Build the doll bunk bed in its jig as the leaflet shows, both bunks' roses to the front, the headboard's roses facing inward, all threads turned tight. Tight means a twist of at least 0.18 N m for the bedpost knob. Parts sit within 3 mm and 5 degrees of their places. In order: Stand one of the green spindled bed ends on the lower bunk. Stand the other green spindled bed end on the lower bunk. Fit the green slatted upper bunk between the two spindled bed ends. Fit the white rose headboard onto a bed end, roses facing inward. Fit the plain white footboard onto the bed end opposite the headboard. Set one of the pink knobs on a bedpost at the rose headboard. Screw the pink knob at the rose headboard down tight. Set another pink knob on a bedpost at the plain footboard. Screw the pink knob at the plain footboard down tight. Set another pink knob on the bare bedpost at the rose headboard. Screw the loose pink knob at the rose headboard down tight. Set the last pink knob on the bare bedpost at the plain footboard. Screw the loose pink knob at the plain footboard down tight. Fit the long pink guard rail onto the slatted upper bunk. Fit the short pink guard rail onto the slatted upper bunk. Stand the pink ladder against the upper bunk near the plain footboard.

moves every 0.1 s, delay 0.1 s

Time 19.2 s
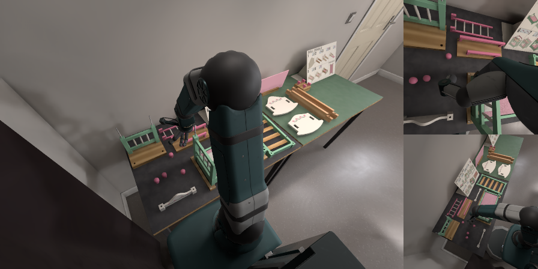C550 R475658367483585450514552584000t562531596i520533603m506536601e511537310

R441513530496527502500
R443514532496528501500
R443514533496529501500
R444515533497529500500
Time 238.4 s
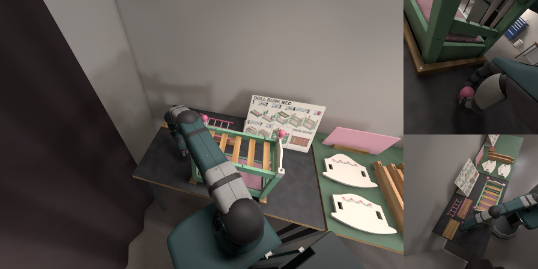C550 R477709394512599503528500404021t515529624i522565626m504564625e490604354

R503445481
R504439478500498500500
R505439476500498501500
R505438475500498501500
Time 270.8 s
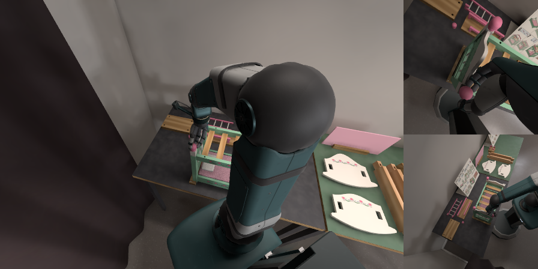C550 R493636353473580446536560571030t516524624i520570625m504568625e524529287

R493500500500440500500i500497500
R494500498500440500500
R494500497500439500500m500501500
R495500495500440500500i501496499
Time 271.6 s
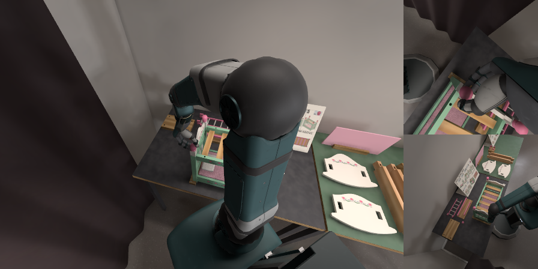C550 R492636352558580483423560523030t516524624i522569625m504568625e520530291

R502499493500440500500i499497499
R503499494499440500500
R505500495499440500500
R506500496500440500500
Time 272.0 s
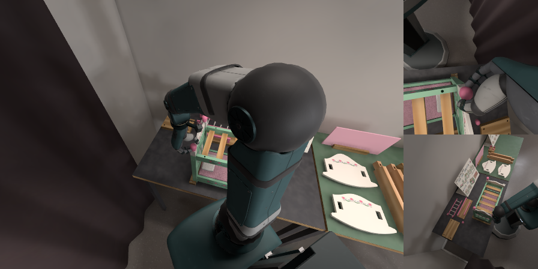C550 R492636351550580533433560456030t516524624i521568624m503568625e521529287

R506500497500440500500i500498500
R507500498500440500500
R507500500500440500500
R506500501500444500500
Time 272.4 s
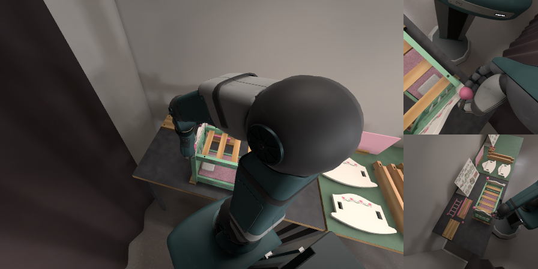C550 R493636351507580560490560421029t516524624i521568625m503568625e525528280

R504500501500464500500i500499500
R501500501500486500500
hold
hold
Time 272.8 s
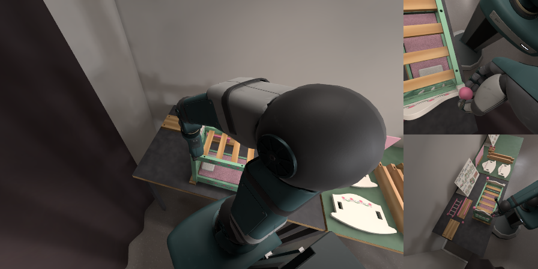C550 R493636351481580558524560424029t516524624i521568625m503568625e527528276

R500501500t499504501i500501501m501496501
R500502500500502500500i500502501
R500503500499504500500t500504500m500495500
R499503500499506500500t500504499i500497499m500499499
R499502500500514500500t501512497i500492498m500497498
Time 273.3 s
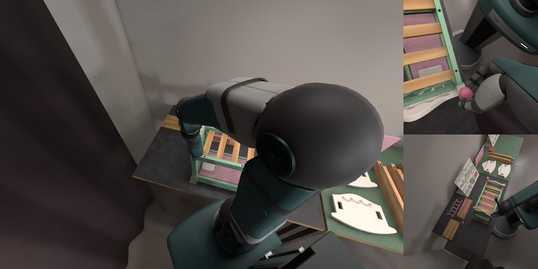C550 R493636351483580558522560423027t515526625i521569626m504566626e527528277

R498501500500525500500t502520494i500487497m500495498
R496501499500540500500t503525492i499487496m500493498
R494501500500553500500t504524492
R494500501500559500500i499488496
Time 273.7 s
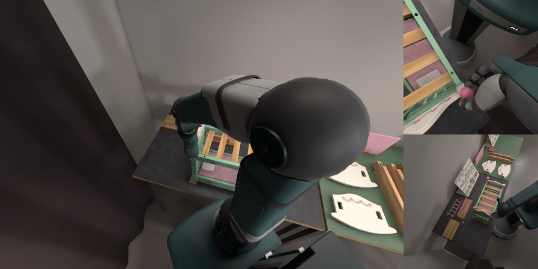C550 R493637351504580560494560420023t514527624i521565625m504565625e526528279

R494500503500561500500
R495501504500561500500m501493497
R496501505500561500500
R498501506500560500500
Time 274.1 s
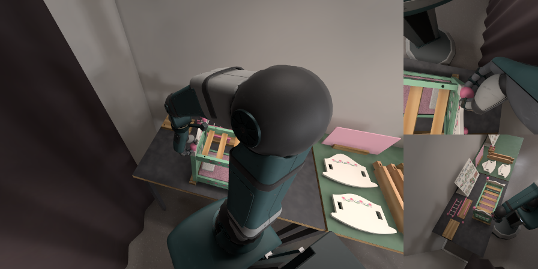C550 R493637351544580541441560446023t514528624i521565625m504565625e522529286

R499500506500560500500
R501500506501561500500
R503500507501561500500
R504500506501561500500
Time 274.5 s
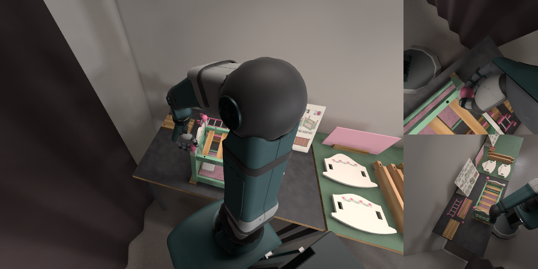C550 R492637352559580485423561519022t514528624i521566625m504565625e519530291

R505501505500561500500
R506501504500560500500
R507501503500561500500
R507500501501561500500
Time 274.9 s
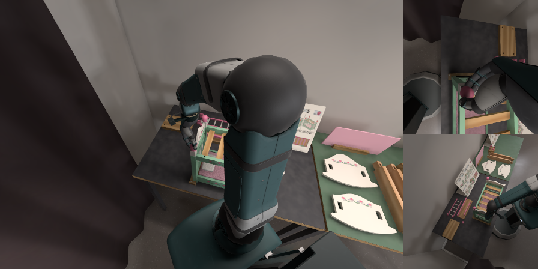C550 R492637352532580448458561568022t515528624i521566625m504565625e520530293

R507501500500557500500
R506501499500536500500
R504502499499515500500t508522493i499486496
hold
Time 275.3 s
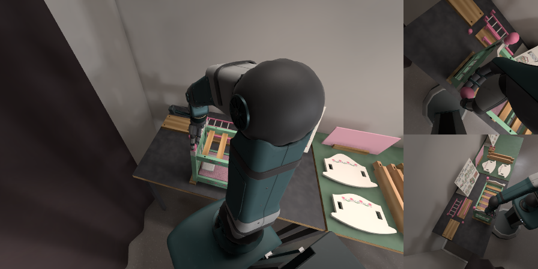C550 R493637353483580443523559577023t513529624i521566625m505566625e523529289

hold
R501500500499511500500
R502500499499523500500
R503500498500530500500
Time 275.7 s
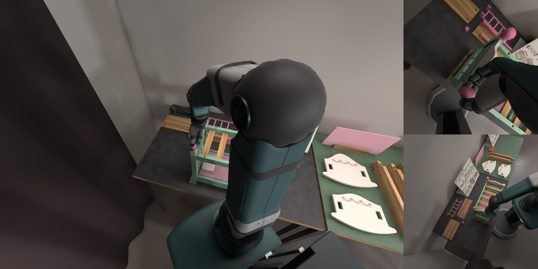C550 R493637353478580444529560574022t513529624i522565625m504565625e523529289

R504500498500531500500
R503500499500521500500
Rt509522492m500493498
R500500500499502500500
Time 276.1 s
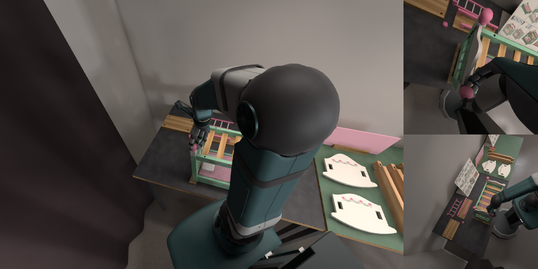C550 R494637353459580457555560558022t512529624i522566625m504565625e524529285

hold
hold
R501500500500511500500
R502500499500523500500t510522493i498485495
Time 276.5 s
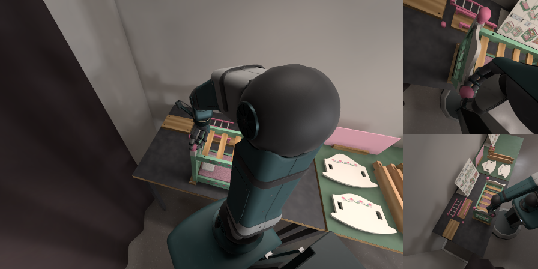C550 R493637353458580457556560557022t512529624i522566625m504565625e524529285

R502500498499529500500
R502500498499529500500
R502500498499519500500t511523492
R501500499499508500500
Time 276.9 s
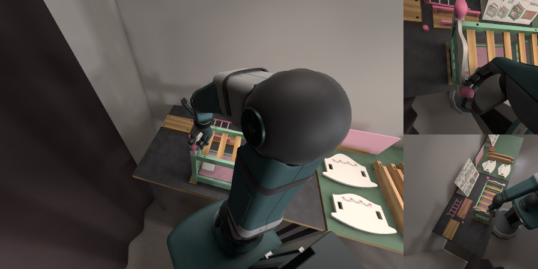C550 R494637353445580475572560534022t514528624i522565625m504565625e525529282

hold
Rt502522492
Rt498514496i499490497m501495499
Rt498504499i500497499m500498500
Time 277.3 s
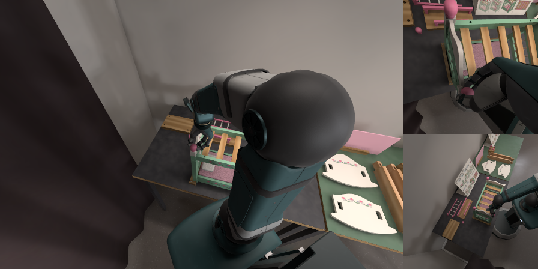C550 R494637353444580478574560529019t524531623i521565625m503564624e525529282

Rt499498500i500501500m500501500
Rt499496500i500504500m500503500
Rt499495500i500505500m500505500
Rt495492501i500507500m500509501
Rt494493501i500505500m500506501
Rt494496500m501503500
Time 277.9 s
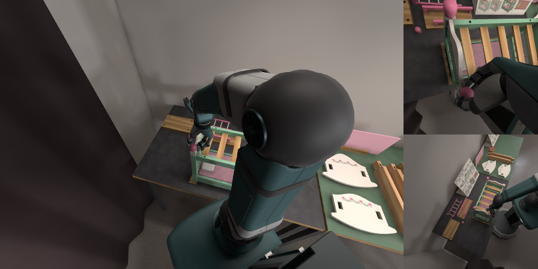C550 R494637353444580478575560529031t522524624i522570625m503570625e525529282

Ri499504501
hold
Rt499500500i500505500
Ri500505500
Ri500505501
Rt499504500i500499501m500496500
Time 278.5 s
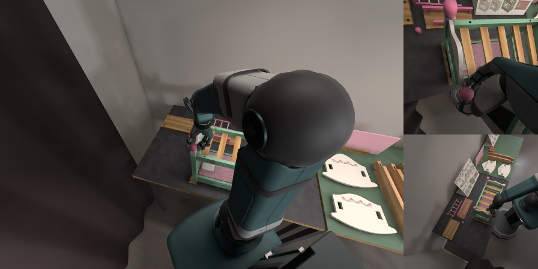C550 R494637353444580478574560529037t516520624i521572625m504573625e525529282

R500500499500501500500i500498501
R500499499500502500500t500504500i500496500m500496500
R500500499500503500500t500503500i500495500m500496500
R501501499500506500500t500503501i500494500m500496501
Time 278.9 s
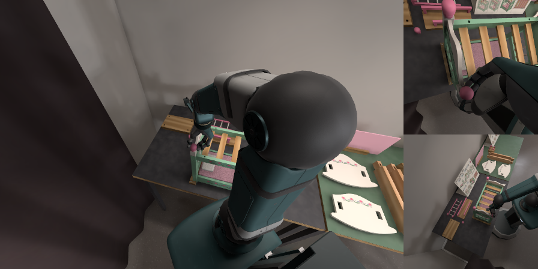C550 R494637352444580479575560527029t515525624i521569625m504569625e525529281

R501501499500514500500t500503501i501500500m500496501
R501500498500522500500t500499500i500501500m500495500
R500500497500527500500m500497499
R500500497500529500500t501511497i499492498m500496498
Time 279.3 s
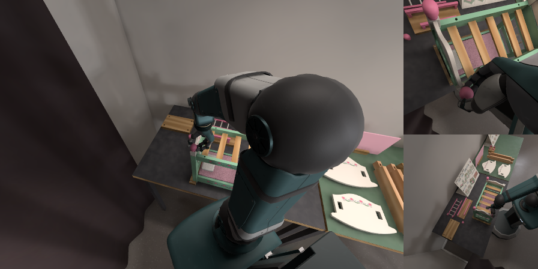C550 R494637352440580493579560509027t515525625i521568626m504565626e526529280

R499500497500529500500t501519495i500487496m500494497
R499500497500528500500t502521494i500487496m500493497
R499500498500518500500t503519495i499489497
Rt505521494i499488496m500490497
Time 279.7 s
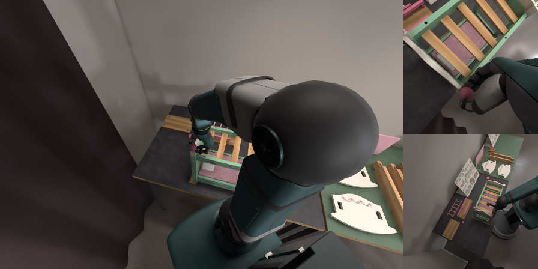C550 R494637352442580517577560477024t512527624i522564625m504566625e527528277

Rt506523493i499487496
R499500499t507524493i499486496m500489497
R499500499500501500500
R499500498500505500500m500489496
R499500498500510500500
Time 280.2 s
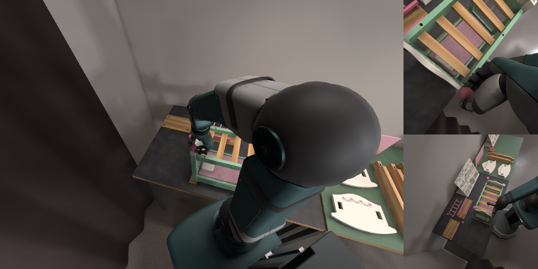C550 R494637352443580519576560475024t512527624i522564625m504567626e527529277

R498500497500511500500t508524492
R498500497500510500500
R499500498500506500500
Rt510524492i498485494m501492497
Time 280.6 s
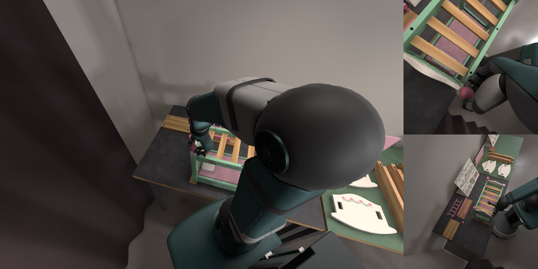C550 R494637351446580527572560465022t511528624i522564626m504564625e527528276

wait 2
Rt506512497i498492498m500496499
Rt499500500i500500501m499500500
Rt500498500i500502500m500502500
Rt500496500i500504500m500504500
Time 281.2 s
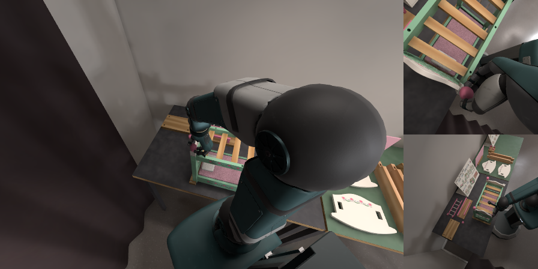C550 R494637351446580528571560464023t512527624i523566626m504565625e527528276

Rt501493500i500508499m500508500
Rt502494500i499507499
Rt503497500i499504500m500504500
hold
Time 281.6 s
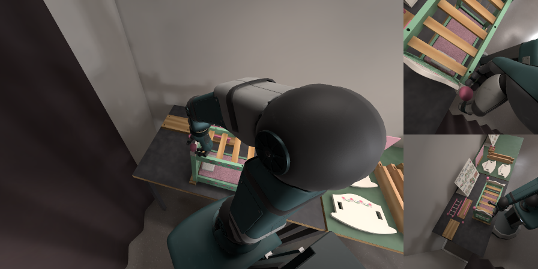C550 R494637351446580528571560464037t512521624i523573625m504572625e527528276

hold
Ri499499500
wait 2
R500499501500498500500t501504500i500497500m500499500
R501498502500493500500t502516497i500490498m500495499
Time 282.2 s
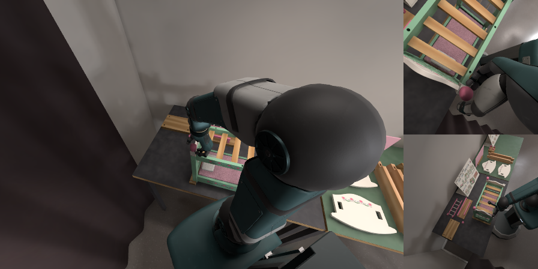C550 R494637351446580527571560464038t515520624i521573625m504573625e527528276

R501497503500482500500t501506499i500495499m500498500
R501497503500472500500t501515496i500489497m500494498
R501498503500466500500t499494502i500503501m500501501
R500500504500463500500t499491502
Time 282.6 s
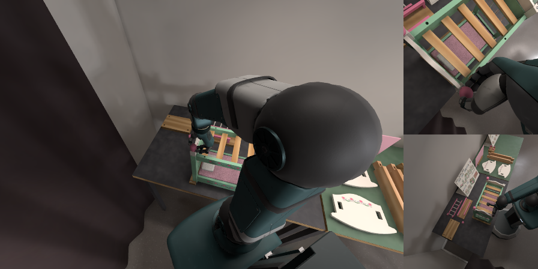C550 R494636352441580510579560486022t516531623i521567624m504568624e527528276

R499501505500462500500t499489502i500504501
R498501504500465500500t500496500
R499500502500478500500t500501500i500500499
Ri500499500
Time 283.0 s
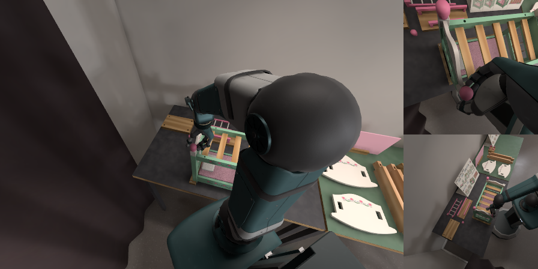C550 R494636352443580480575560526036t515521625i521572626m504571626e526529280

hold
hold
R501501500t500506500i500494500m500494500
R501502500500501500500
R500502500500503500500t500506500i500499500m500494500
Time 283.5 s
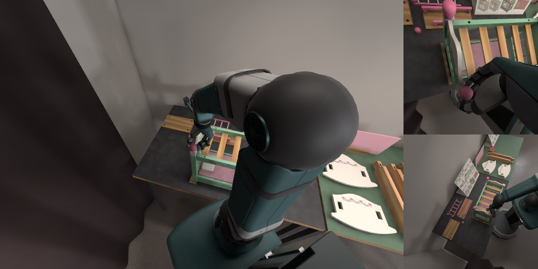C550 R494636352444580478575560528031t515524625i521570626m504570626e525529281

R500502500500506500500t500501500m500494500
R500502499500515500500t501509497i500493498m500497498
R500501498500523500500t502518494i499487496m500495497
R500500497500526500500t502519494
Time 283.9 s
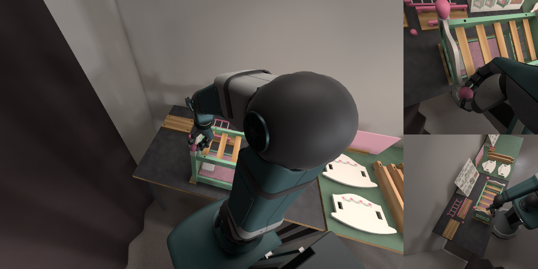C550 R494637352442580485577560520025t515526625i521567625m504565626e526529281

R501500497500526500500
R501500497500525500500t505519495i499489497m501493498
R500500497500525500500t506521494i499487497m501492498
R500500497500525500500t508524493i499486496m501491497
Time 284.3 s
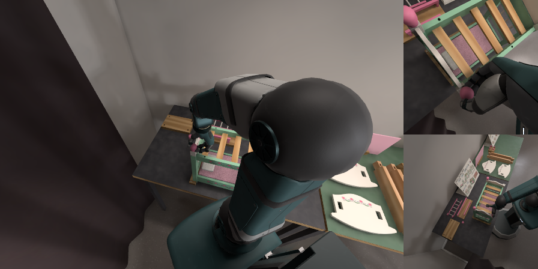C550 R494637352440580507579560491023t511528624i521565625m504566625e527528278

R499500498500524500500m500491497
R499500499500516500500t511524493
hold
Rt513523492i499486495m500494498
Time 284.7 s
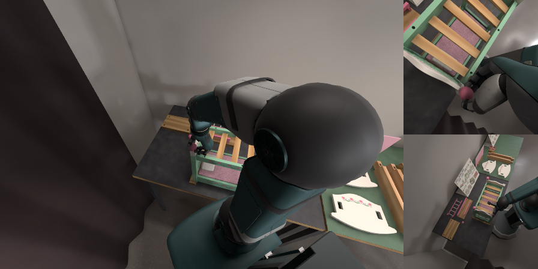C550 R494637352445580525573560467021t509529624i521565625m504564625e527528276

hold
Rt510518495i499489496m500496498
Rt503506499i499496499m500498499
Rt499499500i500501500m500501500
Rt500497500i500503500m500503500
Rt500495500i500505500m500505500
Rt504492500i499508500m500509500
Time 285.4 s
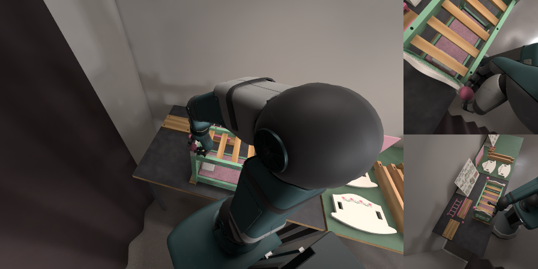C550 R494637352445580526572560466025t508526624i522567625m504566625e527528276

Rt505494500i499505500m500506500
Rt505497501m500503501
hold
Rt502501500
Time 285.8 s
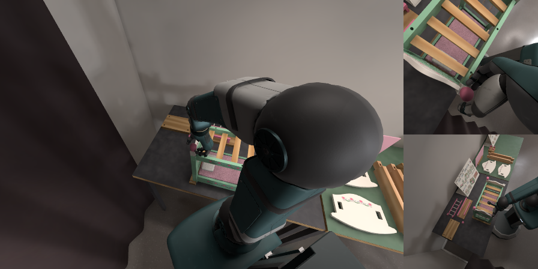C550 R494637352445580526572560466039t513519624i521574625m504573625e527528276

hold
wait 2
R501487501500499500500
R503474504501497500500
R510470512504492501500
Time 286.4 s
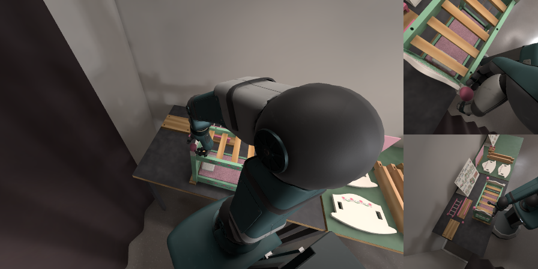C550 R494635352445580525572560467038t515520624i521573625m504573626e528529275

R517474521507487501500
R523480529510481501500
R526485531511478499500
R523490526510481498500
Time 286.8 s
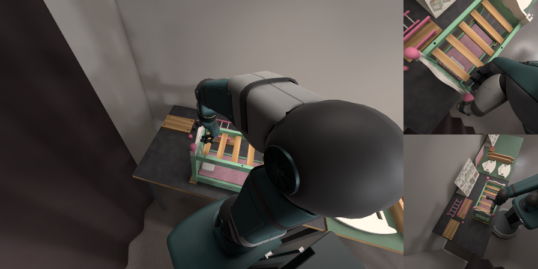C550 R500624360440577522576563486038t515520624i521573625m504573626e528529270

R518494519508486498500
R510497511505492498500
R505499504
R502500501500500500500
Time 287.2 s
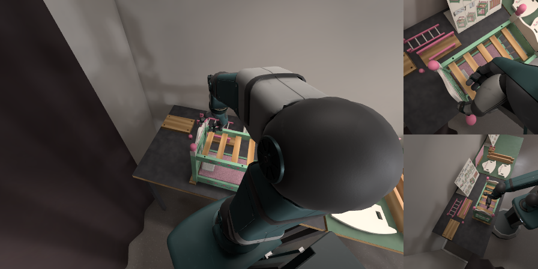C550 R507621367438576517578562508038t515520624i521573625m504573626e527529272

hold
hold
hold
B500500507
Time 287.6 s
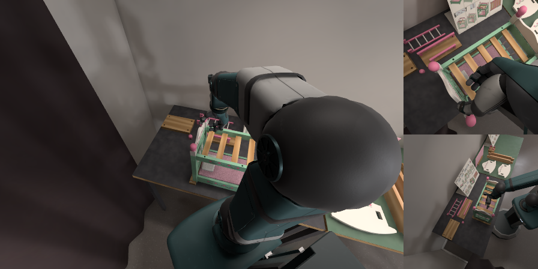C550 R507621368438577517578561509038t515520624i521573625m504573626e527529272

B501500519
B502500533
R499500500 B502500546
B502500557
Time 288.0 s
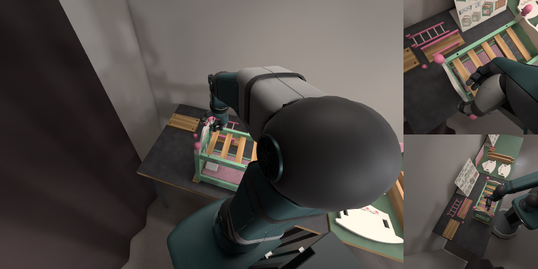C550 R507621368438577517578562509038t515520624i521573625m504573626e527529272

B503500566
R500500499 B503500573
R499500500 B503500578
B504500578
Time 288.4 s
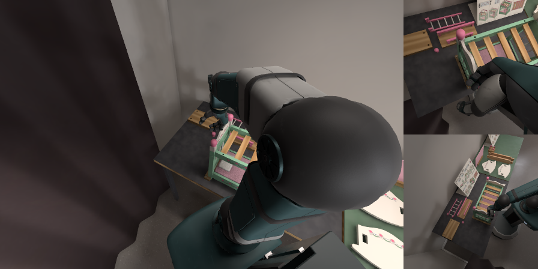C550 R507621368438577517578562509038t515520624i521573625m504573626e528529272

B504500578
B503500575
B503500569
B503500560
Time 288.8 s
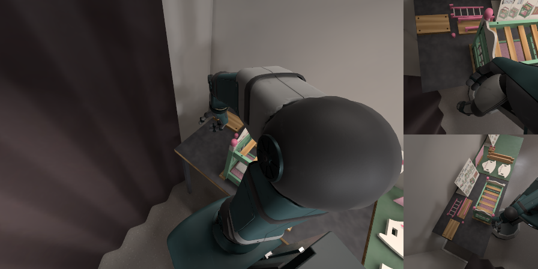C550 R507621368438576517578562509038t515520624i521573625m504573626e528529272

B502500550
B502500538
R501500500 B501500525
R501500500
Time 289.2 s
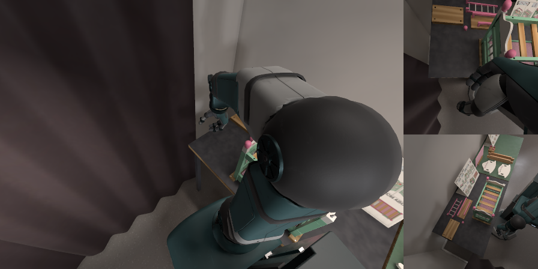C550 R507621368438576517578562509038t515520624i521573625m504573626e527529272

B505500495
B514500478
R500501502 B524499461
B533498446
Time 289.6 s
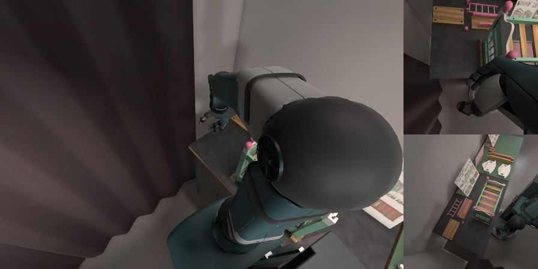C550 R507621368438576517578562509038t515520624i521573625m504573626e527529271

R501500502 B540498437
B544497432
B546497429
B544497431
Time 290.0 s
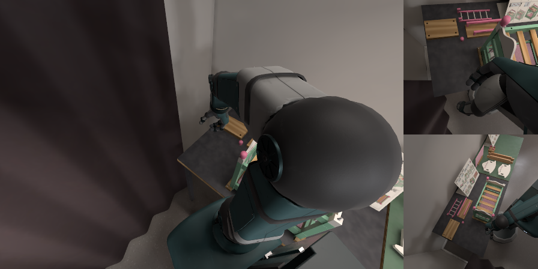C550 R508621368438577517578561509038t515520624i521573625m504573626e528529270

B539498439
B532498450
B523499465
B512500481
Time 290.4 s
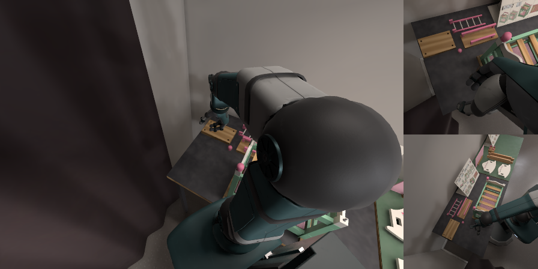C550 R508621368438577517578561509038t515520624i521573625m504573626e528529270

R500500498
hold
hold
hold
